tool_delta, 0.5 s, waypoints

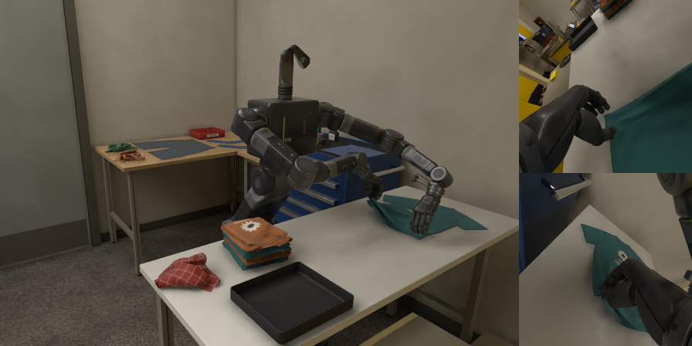R 502 595 1625, 6 100 3, 88 -6 48, 0, tips 15 50 120, 17 57 125, 3 55 125, -13 50 121, -27 52 109. L 642 644 1413, 0 100 0, 75 0 66, 35, tips 15 -22 124, 21 -72 126, 4 -72 126, -13 -73 122, -27 -74 109. Base. Camera 1482, 0 29 96, 100 -2 0

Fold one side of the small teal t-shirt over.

R500500500500500500501t504522487i503481492m502492495r500501500 L501500525500500502506t500504500i500497500m500498500r500496500l500496500
